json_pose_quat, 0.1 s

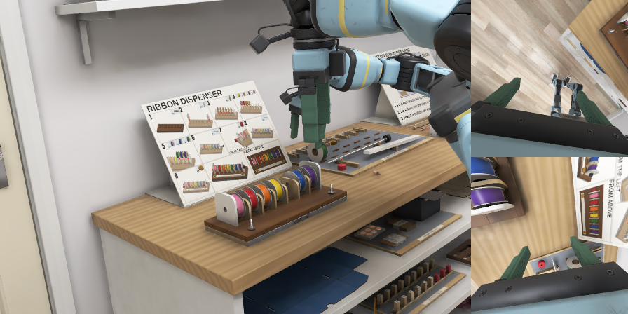R 544 -359 124, 17 -11 -98, 85 -49 20, 80. L 393 284 319, 0 0 -100, 0 -100 0, 110. Base. Camera 240 1131 523, 32 -91 -28, -95 -30 -8
{"right": {"position": [0.544, -0.359, 0.124], "rotation": [0.091, 0.861, 0.499, 0.047], "gripper": 0.080}, "left": {"position": [0.393, 0.284, 0.319], "rotation": [0.000, 1.000, 0.000, 0.000], "gripper": 0.110}, "base": [0.000, 0.000, 0.000]}

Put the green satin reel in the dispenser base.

{"right": {"position": [0.543, -0.415, 0.120]}}
